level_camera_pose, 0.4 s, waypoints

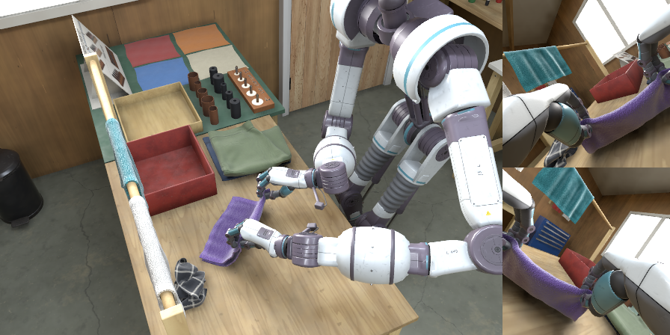R 1 1124 1001, -51 84 18, -80 -54 27, 0, tips 22 51 151, 31 71 154, 6 69 153. L -77 1124 802, -48 85 24, 76 53 -36, 0, tips 24 -55 150, 30 -76 153, 6 -74 152. Base. Camera 1221, -3 71 71, 100 4 0
R500781500449584518420446527000t500500500i500500500m500500500 L481781451452585524576553464000t500500500i500500500m500500500 B500500500

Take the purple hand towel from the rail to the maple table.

R510789496447583518422444527000t502518493i499486495m501495498 L490790447450583524575555464000t501484493i500511496m500502499
